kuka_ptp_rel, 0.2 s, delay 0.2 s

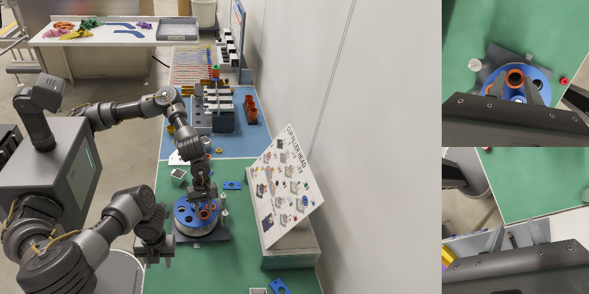R joints 134 44 -121 130 -72 25 -96, 411 -301 1018, 0 0 -100, 100 -5 0, 48. L joints 108 0 -111 83 -55 18 -81, 556 -49 928, 5 -25 -97, -98 -20 0, 39. Torso joints 671. Base. Camera 538 -779 1869, 8 77 -64, 100 -8 3

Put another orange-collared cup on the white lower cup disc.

L: PTP_REL {A1 -0.50, A2 -0.06, A3 -0.22, A4 -0.05, A5 0.25, A6 -0.45, A7 -0.08}
L: GRIP(28.6)
